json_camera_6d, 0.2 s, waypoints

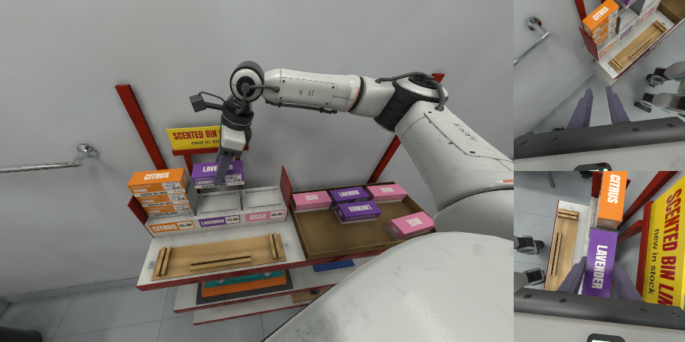R -111 4 493, -36 68 64, -13 -71 69, 53. L -449 94 212, 18 43 89, 90 29 -33, 30. Base. Head -30 41. Camera 566, 0 -75 -66
{"right": {"position": [-0.111, 0.004, 0.493], "rotation": [-0.923, -0.167, -0.346, -0.129, -0.714, 0.688], "gripper": 0.053}, "left": {"position": [-0.449, 0.094, 0.212], "rotation": [0.397, -0.856, 0.332, 0.900, 0.290, -0.326], "gripper": 0.030}, "base": [0.000, 0.000, 0.000], "head": [-0.520, 0.720]}

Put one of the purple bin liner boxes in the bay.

{"right": {"position": [-0.128, 0.004, 0.494], "rotation": [-0.921, -0.170, -0.350, -0.127, -0.719, 0.683], "gripper": 0.048}, "left": {"position": [-0.449, 0.094, 0.212], "rotation": [0.408, -0.850, 0.332, 0.894, 0.300, -0.332], "gripper": 0.030}, "base": [0.000, 0.000, 0.000], "head": [-0.518, 0.720]}
